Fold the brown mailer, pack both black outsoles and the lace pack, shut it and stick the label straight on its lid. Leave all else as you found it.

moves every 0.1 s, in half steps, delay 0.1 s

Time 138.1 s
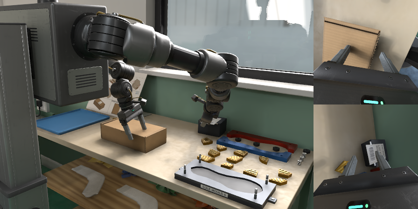C515 R563611589496564577536429561055e556535481 L483619559533594501442521421088e426531604

hold
hold
R509512519 L499474502
R517522539 L496450505498500499491
R521518546 L482442526496500499500e475452526
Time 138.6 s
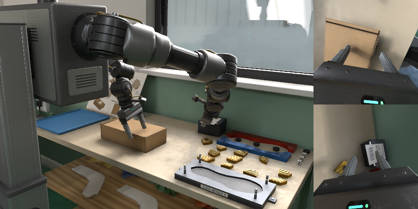C515 R564613593496564577536429561055e553537486 L483614559533594501443521421088e425528606

R521508540 L462458549493500502480e442458545
R522500538 L448474568489500501500e411474552
R520500536501500498460 L439486575487500500482
R513498525501500498460 L437492581487500500500
R505500510500502500460 L437492581489502503488
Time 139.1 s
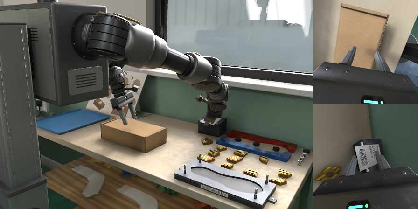C515 R569615601495565576536430562042e544540498 L470608575532594493442514419056e404522618

R506492508503502499460 L439494582489502503500
R501504503500500500474 L440494584487500500488
L438494584487500500500e401484515
L437492581489500501490e415480509
L441492576489500501500
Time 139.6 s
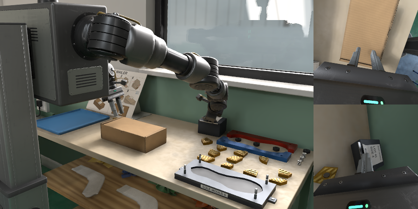C515 R570613602497563578536428560000e544540498 L454606596531594483442505419021e378518623

L448494566489500501500
L464496548
L482498526497500501500
hold
hold
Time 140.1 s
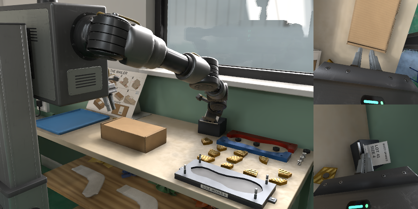C515 R570613602497563578536428559000e544540498 L446605606531593478442500419022e368517623

L502500501
hold
hold
R494496492
R493482489
R493464487
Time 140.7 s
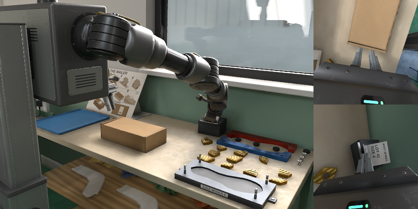C515 R569612602496563577536429560000e546538496 L446605607531593478442500419022e368517623

R493452487
R492444485e534452471
R486442483
R477440478500500500500
R462444474
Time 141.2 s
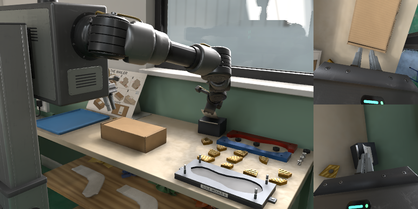C515 R567599598496564577536429561000e555527488 L446605606531593478442500419022e368517623

R435460474500502500500
R407480477
R389494480500504500500e507496485
R388498484500504500500e501498498
R388500484500504500500e495504511
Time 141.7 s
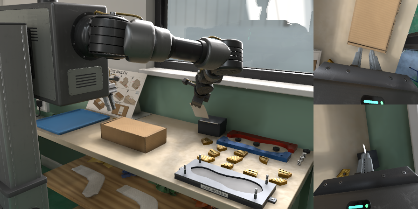C515 R546593592499564577537429560000e558524482 L446605606531593478442500419022e368516623

R386500483499504502500e493504517
R386500482
R386500482500502500500
R386500482500504500500
R386500482
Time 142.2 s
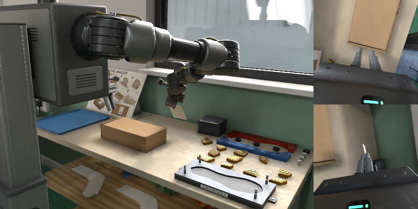C515 R518592588501564577539429558000e555526488 L446605606531593478442500419022e368517623

R386500483500504500500e464512556
R386500483500504500500
R390498483500504500500
R388502482500504500500
R400508484e436524564
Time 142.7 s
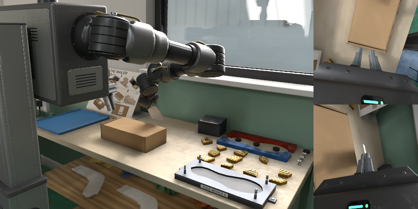C515 R489592583504564577542429557000e544531502 L446605606531593478442500419022e368517623

R416514487500502500500
R444514491498502499500
R472510496
R492504500
hold
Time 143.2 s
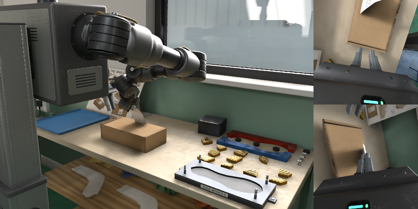C515 R474595581505564577542429556000e535536510 L446605607531593478442500419022e368517623

hold
hold
R501514498
R503528499
R498532493
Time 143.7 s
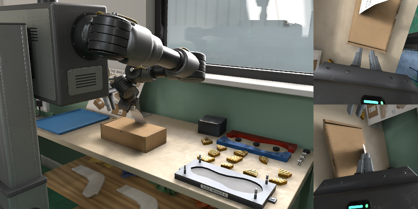C515 R474597581505564576542429557000e535537510 L446605606531593478442500419022e368517623

R493526487 L508500496498500499500
R488526484 L539502483489502488500
R486528483e495506503 L573506468482504476500
R488532486e492502506 L589508463480504471500
R492532487e491500508 L582506465479504473500
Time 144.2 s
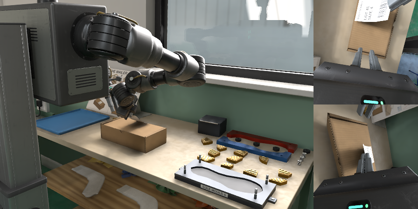C515 R472604577505564577542429556000e534540510 L456606602539587470440500420022e372522622

R493532487 L558504476485502481500
R493530489 L532502485493500489500
R494526494
R495522496 L503498499499500497500
R497512497
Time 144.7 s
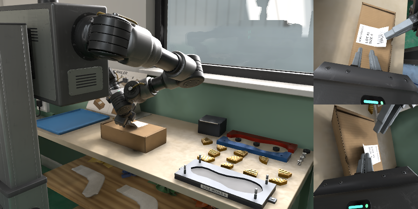C515 R470612575505564577542429556000e531540512 L466607598549579463439500421022e375527622

L500500500
hold
hold
hold
L533510475
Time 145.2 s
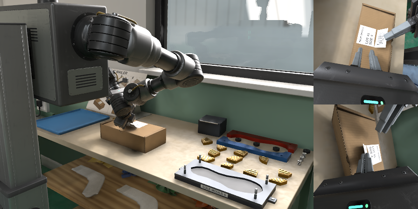C515 R470612575505563577542429556000e531539512 L466607598549579462439500421022e375527621

L563520451e563518492
L574534443e579528487
L557540457
L530534476
L509522490
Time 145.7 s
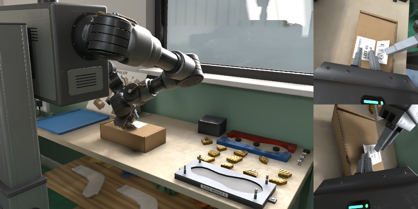C515 R470612575505563577542429556000e531539512 L480614588549579462439499421022e389533619

L500512500
R500506500497500501513 L500510500
hold
hold
R502500501500500500500
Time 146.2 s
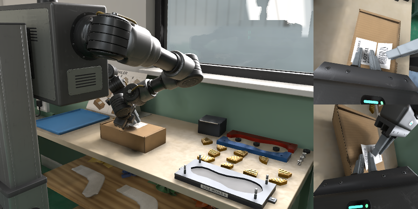C515 R470613575505564577543429556013e531540512 L480616587549579462439500421021e389534618

R500500500
R496496492
R490494484
R486490479
R484488478
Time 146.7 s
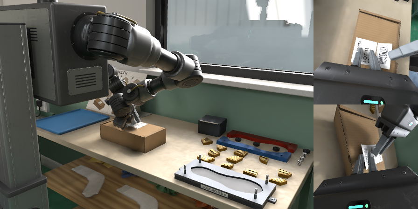C515 R468612573505564577543429556013e531541511 L480616587549578462439500421021e389534618

R479486473
R483482467499500502512 L500504500
R514478460493496508500e540514454 L494492492
R553474456489494515524 L484480478
R579474455488494519500 L469480457
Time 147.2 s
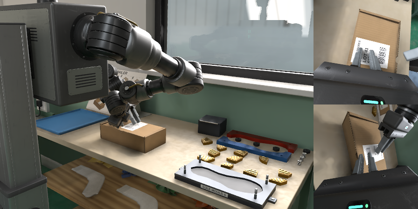C515 R467608565502566575544432559013e538544502 L479615586549579462439500421022e388534619

R585474462490492520535 L457494443
R584474472492492519500 L464510455
R589474477494492519540 L480518477
R590476480494492519527e561450399 L495518494
R586480480495492517500e549452410 L501514498
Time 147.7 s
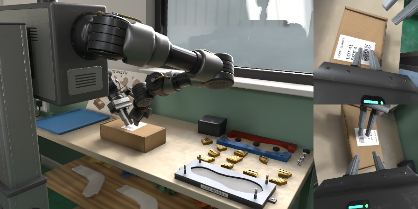C515 R489601557486571569551445566054e558532478 L472615577549579462439500421022e383536619

R554486487496496511500
R523494494
hold
R497500501500500500500
L500504500
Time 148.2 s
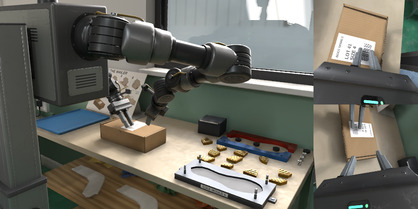C515 R498599554479571567552450569060e562528470 L472616577549578462439500421022e383537618

hold
hold
hold
R501502503
hold
R502502501
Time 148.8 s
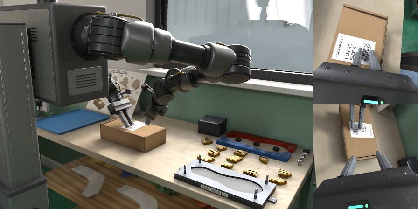C515 R498599554479571567552450569060e562528470 L472616577549578462439500421022e383537618

hold
hold
hold
L484470510e484470510
L468438522503500503509
L450430539507500504500
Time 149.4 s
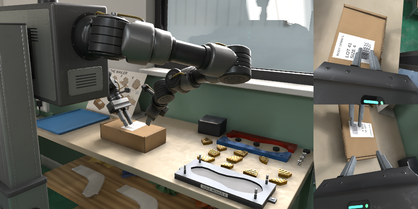C515 R499599555479571567552450569060e562528470 L469610579549579463439500421022e380532620

L433448546510500507518
L423460552512500508500
L423466553514500509510
L423468553514500509500
R500500500 L420468555514500509510e438452498
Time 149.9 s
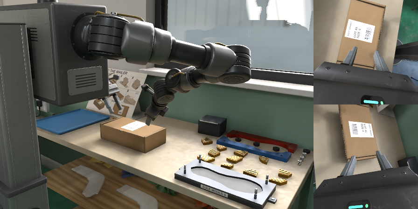C515 R498599555479571567552450569060e562528470 L451600592544586472439505421050e363520622

L421468553514500510500
L426470550514498510500
L453480531
L481492515
hold
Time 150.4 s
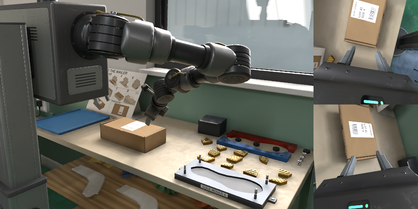C515 R498599554479571567552450569060e562528470 L436594601539590480440509421060e351512620

L502502501502500501500
L503500499
hold
hold
L540518487493502496488
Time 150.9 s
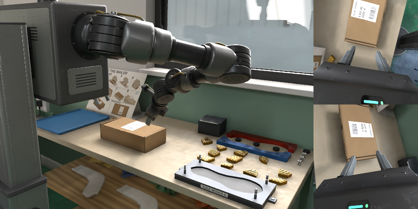C515 R498599555479571567552450569060e562528470 L437594601539590481440509421060e351512621

L582538473486502491476
L605550466482500490500
L607548466482500490476
L605546466483500488500e584550499
L599546464483500488496e581548494
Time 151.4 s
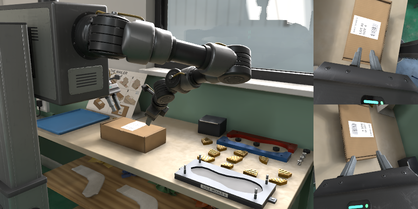C515 R499599555479571567552450569060e562528470 L460605594545583468439502421024e371524622

L583550467486500490500
L563552473492500493500
L534542483
L515526492
L500512500
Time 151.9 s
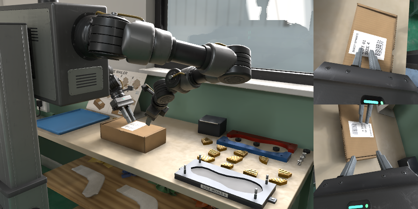C515 R499599555479571567552450569060e562528470 L474615588549579462439500421020e383533619

L498510499
hold
hold
hold
L482468511501500503503
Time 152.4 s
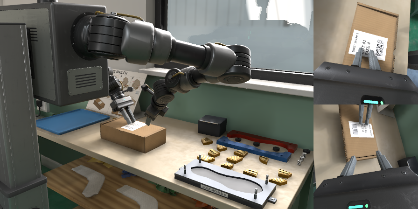C515 R498599554479571567552450569060e562528470 L474616588549579463439500421020e383534619

L460432521503500503515
L434422532505500504500
L409440537508500507513e421442511
L398454539510500507500e415448505
L399458542510500507511e408448499
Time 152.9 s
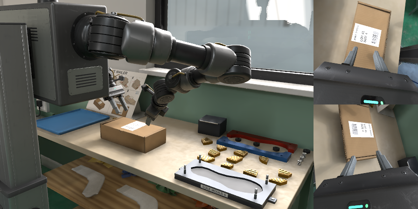C515 R498599555479571567552450569060e562528470 L456601596546583468440503420048e366521622

L404464539508500507500
L413466536508500507500
L440476523507500504500
L469486513
L489496503
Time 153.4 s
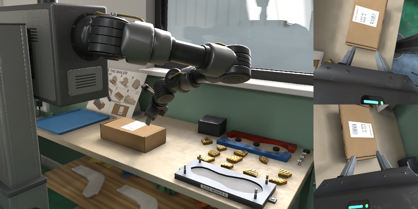C515 R498599555479571567552450569060e562528470 L438594603543586474440506420059e350514620

hold
L500500500
hold
hold
hold
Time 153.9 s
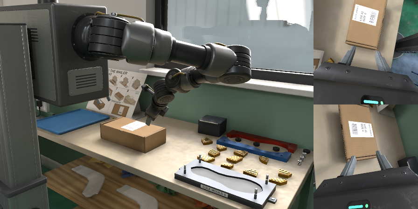C515 R498599555479571567552450569060e562528470 L438594603543586473440505420059e349514620

hold
hold
hold
hold
hold
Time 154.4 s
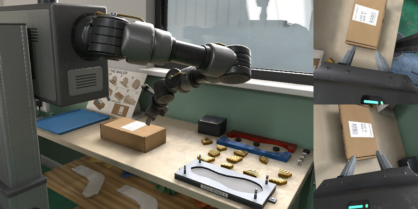C515 R498599555479571567552450569060e562528470 L438594603543586473440505420059e349514620

hold
hold
hold
hold
hold
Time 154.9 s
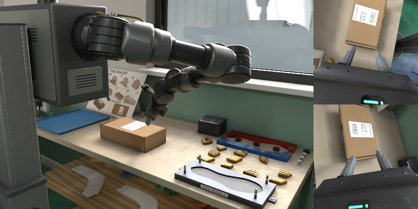C515 R498599555479571567552450569060e562528470 L438594603543586473440505420059e349514620

done
